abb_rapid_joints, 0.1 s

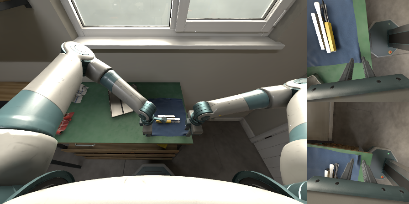R joints 81 48 -117 135 -121 71 4, 385 -224 39, 1 0 -100, -100 0 -1, 31. L joints 92 10 -127 125 68 -60 29, 386 29 39, 0 0 -100, -100 1 0, 31. Torso joints 773. Base. Head 0 52. Camera 131 -1 691, 61 0 -79, 0 -100 0
T_ROB_R: MoveAbsJ [80.5,48.0,-117.4,135.0,-120.7,71.3,4.0], vmax, fine, tool0;
T_ROB_R: g_MoveTo 31.4;
T_ROB_L: MoveAbsJ [91.6,10.4,-127.1,124.8,67.9,-59.7,29.4], vmax, fine, tool0;
T_ROB_L: g_MoveTo 31.5;
Set_torso [773.1];
Set_base [0.0,0.0,0.0];
Set_head [0.1,52.0];

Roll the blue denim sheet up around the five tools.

T_ROB_R: MoveAbsJ [78.8,47.6,-117.8,133.6,-122.4,70.5,3.9], vmax, fine, tool0;
T_ROB_L: MoveAbsJ [89.9,10.2,-127.9,123.7,66.3,-59.4,29.5], vmax, fine, tool0;
Set_base [0.0,0.1,0.0];
Set_head [0.2,52.0];
